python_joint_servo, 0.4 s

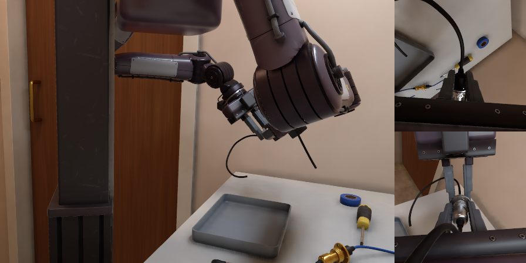R joints 17 20 -49 95 -50 -10 164, 359 146 1021, -1 88 -47, 82 28 50, 26. L joints -38 11 15 128 -53 -36 -27, 355 178 1010, 55 -40 -73, 83 28 48, 18. Torso joints 930. Base. Camera -62 -724 1177, 24 96 -17, 97 -23 5
right.servo_j([0.292, 0.348, -0.857, 1.650, -0.871, -0.168, 2.866])
right.gripper.move(0.026)
left.servo_j([-0.668, 0.189, 0.256, 2.242, -0.922, -0.620, -0.463])
left.gripper.move(0.018)
torso.move(0.930)
base.move(0.000, 0.000, 0.000)

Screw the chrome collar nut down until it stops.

right.servo_j([0.292, 0.347, -0.858, 1.650, -0.870, -0.172, 2.867])
right.gripper.move(0.041)
left.servo_j([-0.672, 0.187, 0.257, 2.245, -0.923, -0.618, -0.461])
left.gripper.move(0.000)
